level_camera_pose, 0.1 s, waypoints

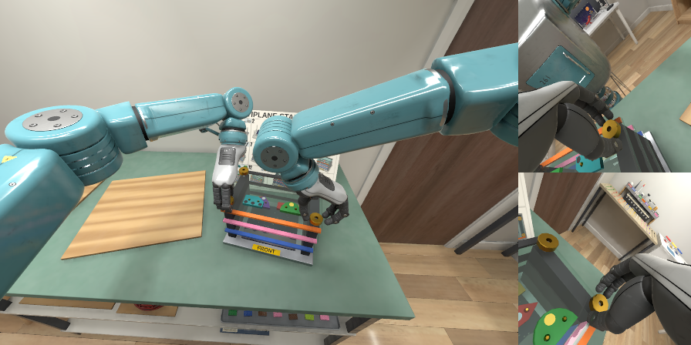R 133 336 251, 0 100 0, 100 0 -6, 31, tips 15 23 124, 24 68 125, 6 70 126. L -78 336 304, 0 100 -1, 6 0 100, 31, tips 15 -23 125, 24 -69 125, 6 -69 125. Base. Head 4 39. Camera 507, 0 63 77, 100 0 0
R533584313500600500600500494031t500500500i500500500m500500500 L481584326500600499506500600031t500500500i500500500m500500500 B500500500 E500500

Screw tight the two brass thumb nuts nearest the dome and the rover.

R533584313500600500588500547031t500501500i500501500 L480584326500600501454499589031t500501500m500499500 E504502
